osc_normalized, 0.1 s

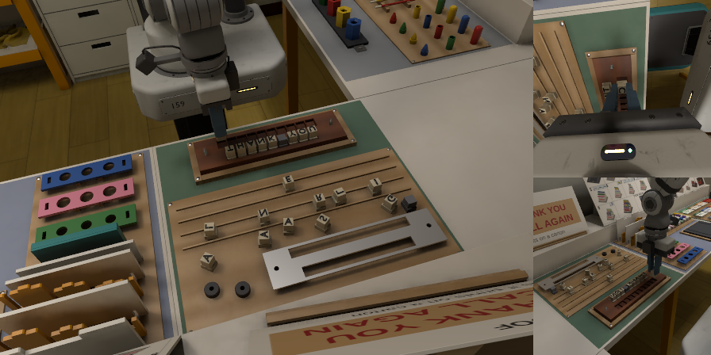R 365 23 864, 0 1 -100, -100 0 0, 14. Camera 922 -12 1349, -64 13 -75, 27 96 -6

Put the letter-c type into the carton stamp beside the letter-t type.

[0.001, 0.001, -0.002, 0.000, 0.000, 0.000, 1.00]
